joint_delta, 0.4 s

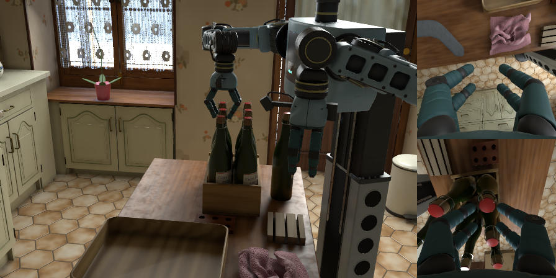R joints 82 53 -81 140 88 -95 113, 304 -137 325, 0 0 -100, 90 -44 0, 32, tips 18 -25 131, 19 24 131, -19 24 131, -19 -24 131. L joints 117 108 -99 125 -86 109 -102, 306 441 393, 0 0 -100, -52 -86 0, 38, tips 19 27 131, 19 -27 131, -19 -27 131, -19 26 131. Torso joints 795. Base. Camera 677 1157 724, -23 -91 -34, -97 24 1

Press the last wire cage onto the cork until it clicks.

R516498520496530486499488t500507500i500494500m500493500r500507500 L500500500500500500500501i500499500m500500500r500500500 B500500500
